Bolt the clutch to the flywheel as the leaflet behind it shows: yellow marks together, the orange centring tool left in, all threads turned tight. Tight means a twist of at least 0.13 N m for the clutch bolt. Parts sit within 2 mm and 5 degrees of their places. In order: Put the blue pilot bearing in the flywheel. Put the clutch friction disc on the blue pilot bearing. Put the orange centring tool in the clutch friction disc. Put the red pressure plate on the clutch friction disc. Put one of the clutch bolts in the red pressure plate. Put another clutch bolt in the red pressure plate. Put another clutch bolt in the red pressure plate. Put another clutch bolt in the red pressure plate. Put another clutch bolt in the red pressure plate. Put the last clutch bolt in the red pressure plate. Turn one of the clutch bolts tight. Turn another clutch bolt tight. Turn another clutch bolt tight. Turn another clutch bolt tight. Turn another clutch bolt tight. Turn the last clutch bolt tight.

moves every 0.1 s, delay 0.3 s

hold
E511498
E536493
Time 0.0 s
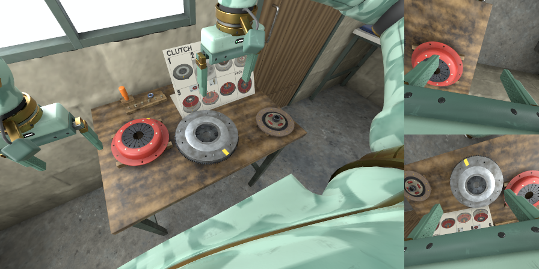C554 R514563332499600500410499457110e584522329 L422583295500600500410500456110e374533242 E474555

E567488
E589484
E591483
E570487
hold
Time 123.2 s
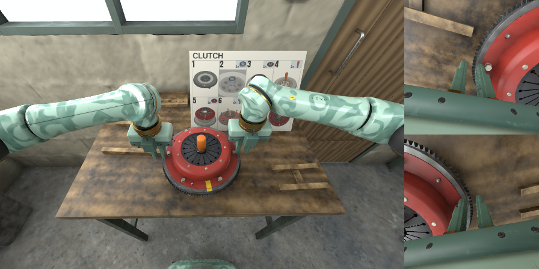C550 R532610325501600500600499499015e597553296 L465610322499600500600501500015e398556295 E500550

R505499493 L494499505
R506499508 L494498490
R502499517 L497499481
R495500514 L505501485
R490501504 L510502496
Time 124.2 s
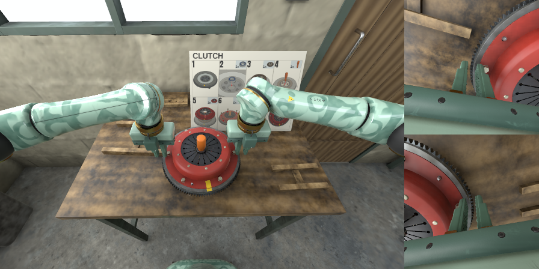C550 R532610323502600501600498499015e598553295 L465610325499600500600501500016e400556296 E500550

R502499517 L497499481
R495501514 L505501486
R491502504 L510502496
R492501490 L508501509
R496501481 L504501518
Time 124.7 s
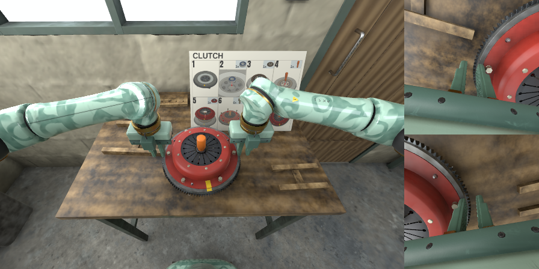C550 R532610325501600500600499500017e598553295 L464610322500600501600500500017e398556294 E500550

R501500481 L498500519
R505499492 L494499509
R506499508 L493499492
R502499517 L498499481
R495501514 L505501485
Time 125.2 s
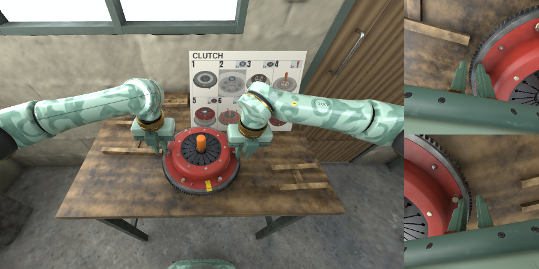C550 R532610320501600500600499500017e599553294 L464610327500600500600500500017e399555295 E500550

R490502504 L509502496
R493502490 L508502509
R496501481 L504501518
R500499482 L499499519
R502496489 L495495516
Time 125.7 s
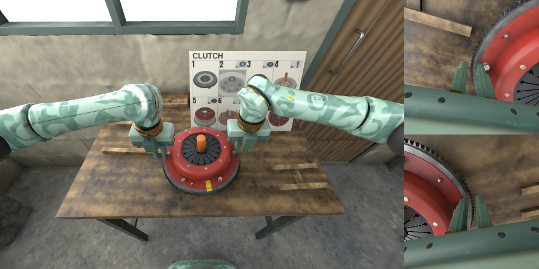C550 R532610325501600501600499499015e597553296 L465610322499600500600501500015e399556296 E500550

R503489498 L496489502
R501484502500503501500 L498484494501496500500
R497489504500522501500 L501488494501478500500
R493497505500542501500 L504496497500458500500
R491500504500553500500 L505500498500447500500
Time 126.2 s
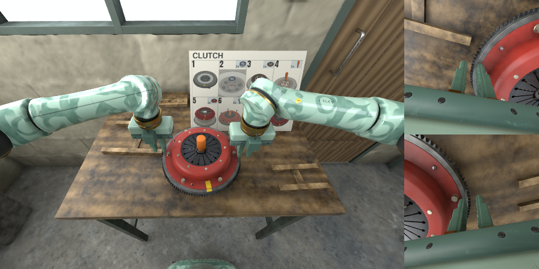C550 R533606321501600501600499498017e599551295 L464606326500600500600500502017e399553296 E500550

R492500503500551500500 L505500497500449500500
R495500501500533500500 L503500497500467500500
R498500500500513500500
L500499500
L500499500500500500500
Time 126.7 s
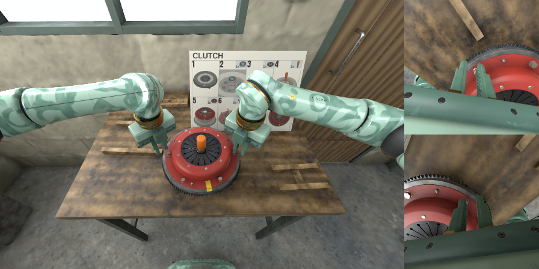C550 R529605323500600500572500430017e595557296 L466606324500600501572500569017e400547297 E500550

hold
hold
R496500502500522500500 L502500499500479500500
R493500503500540500500e493503503 L504500498500457500500
R495500502500533500500e495500503 L505500497500446500500
L505499497500446500500
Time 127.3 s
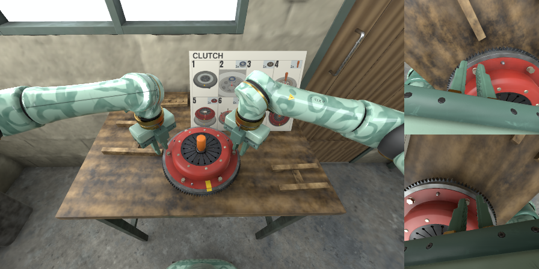C550 R528605324500600500562500422017e594558296 L466605324500600501563500577017e400546298 E500550

L505499497500446500500
L505500497500449499500e504492502
L503500498500466499500e502497501
hold
hold
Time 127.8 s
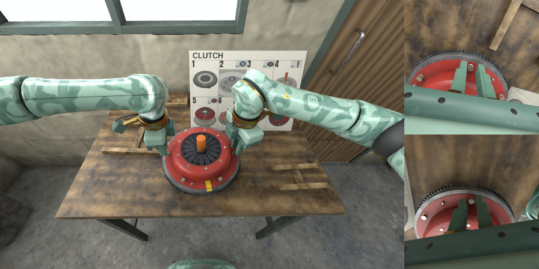C550 R527605324500600500537500407017e593558296 L469605323500600501473499596017e402540299 E500550

hold
R499504499501507500500 L501504500499504500500
R499508500501512500500e499504499 L502508500499507500500
R499510500500510500500e499502500 L501510500500506500500
R500508500e500499500 L500507500500503500500
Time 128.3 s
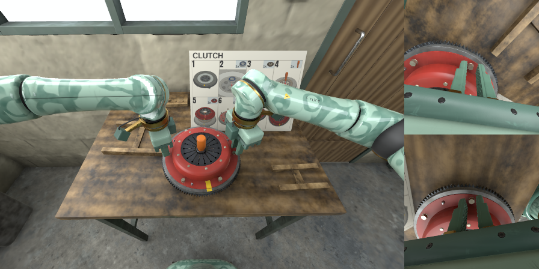C550 R527606324500600500534500406017e593558296 L469606323500600500464500593017e402541300 E500550

L500504499
hold
hold
hold
R500500500500500500483 L500499500500500500483
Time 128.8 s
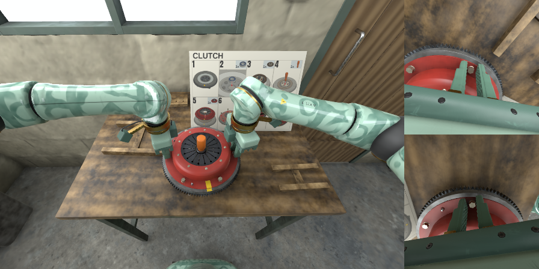C550 R527609324500600500526500403017e593559296 L470610323500600499469500595017e403543300 E500550

hold
L500500499
hold
R500500499500503500500 L500500499500504500500
R500500499500510500500 L500500500500510500500
R500500499500515500500 L500500500500516500500
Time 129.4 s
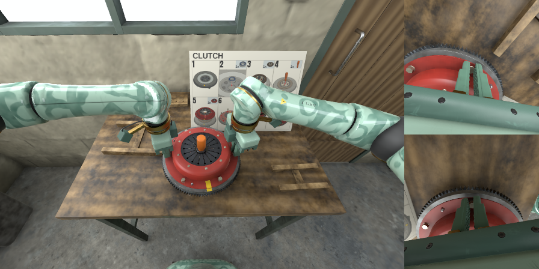C550 R527609324500600500526500403009e593559296 L469610323500600500469500595009e403543300 E500550

R500500499500518500500e500500500 L500500500500520500500
R500500498500519500500 L500500500500520500500
R500500498500519500500 L500500500500519500500
R500500498500517500500 L500500500500518500500
R500500498500515500500 L500500500500516500500
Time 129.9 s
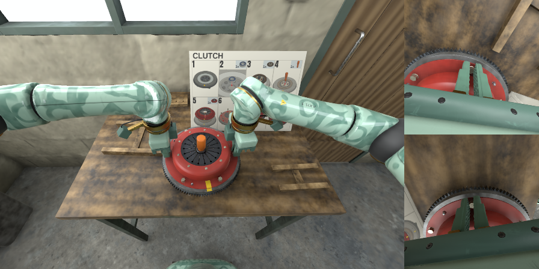C550 R527609324500600500505500400009e593559296 L469610324500600500492500600009e403545299 E500550

R500500499500511500500 L500500500500512499500
R500500499500506500500
L500500500500502500500
hold
hold
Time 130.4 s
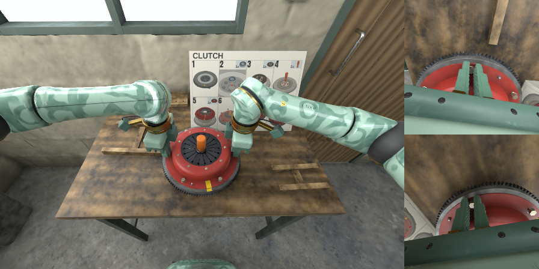C550 R527609324500600500480500402009e593561295 L469610324500600500518500598009e403546299 E500550

R500500499500500500510 L500500499500500500510
R500500499500500500508 L500500499500500500508
hold
L500499500
R499491498500498500500 L501491501500498500500
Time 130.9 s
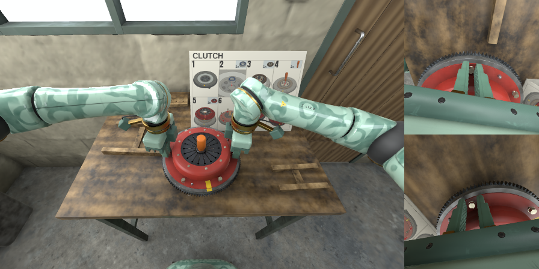C550 R527610324500600500480500402018e593561295 L469610324500600500518500598018e403546299 E500550

R498477496500494500500 L502476504500494500500
R495470485500486500500 L505466514500487500500
R490473469500477500500 L510466530500478501500
R486482456500471500500 L515476544500473501500
R483492449500470500500 L519489553500472500500
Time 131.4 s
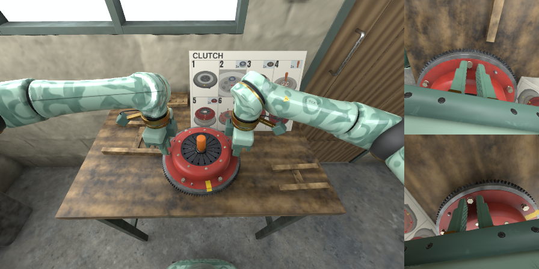C550 R526602321500600500489500401017e593557297 L470602327500600500509500600017e404541300 E500550

R483502450499472500500 L518503551501473500500
R486510458499475500500 L515515542501475500500
R490515470499479500500 L510522529502480500500
R494518481500485500500 L506524517502486500500
R497515490500492500500 L502518508501492500500
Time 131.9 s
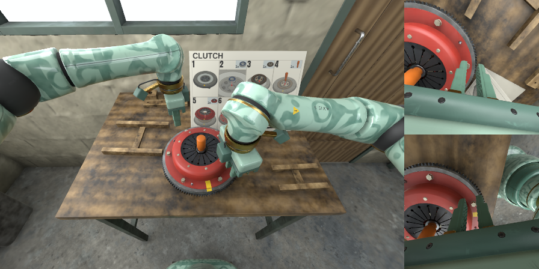C550 R518599298500600501537501407017e589555299 L479598350500600498463501593017e422537307 E500550

hold
L500502500
hold
hold
hold
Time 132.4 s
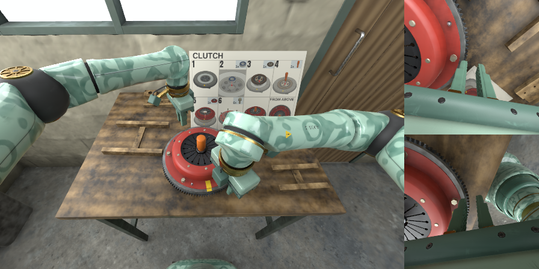C550 R516605293500600501550501413017e588558299 L480605355500600499450501587017e427541307 E500550

hold
L499500500
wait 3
R501505502499500500500 L499504495501500499500
R502510505499499500500 L497509492
R503511505 L496511493
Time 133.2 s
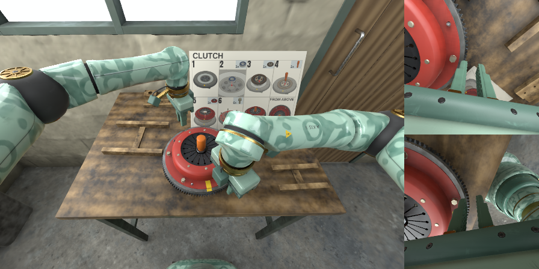C550 R516605293500600501550500413017e588558299 L480606355500600499450500587017e427541307 E500550

R502508504 L498508495
R500505506 L501505493
R496502507 L504502491
R487500500 L512501498
R481500493 L519500506
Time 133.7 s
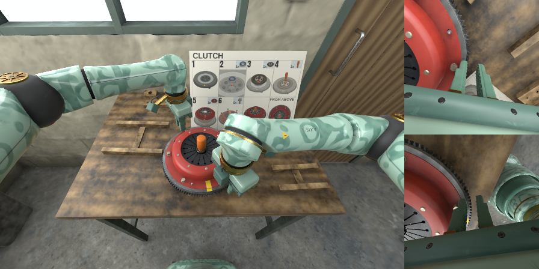C550 R517609296500600500551500414017e589560298 L479610352500600500450500587017e424543307 E500550

R485499490 L516500509499500499500
R497498492 L504499508
R511498499 L489498500
R517499507 L482498491
R511500512 L489500487
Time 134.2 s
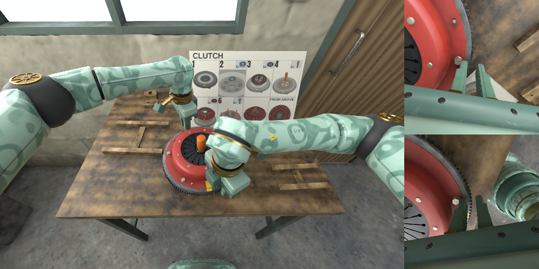C550 R513610294501600499551499414017e584560299 L484610354500600500450500586017e430544307 E500550

R499501510 L501501489
R487501501 L513501498
R481501494 L520500506
R485500490 L516500510
R497499492 L505499508
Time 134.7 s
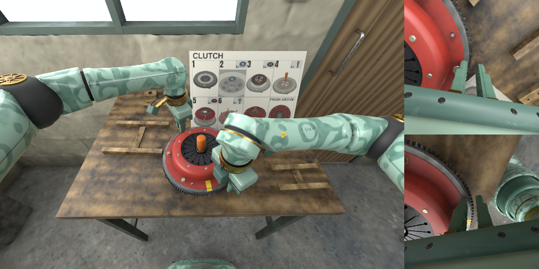C550 R517609297501600499551499414015e587560299 L479610351500600501449499586016e424544307 E500550

R511499499 L489498500
R518499507 L482498491
R511500511 L488500487
R499501510 L501502489
R487501501 L513501498
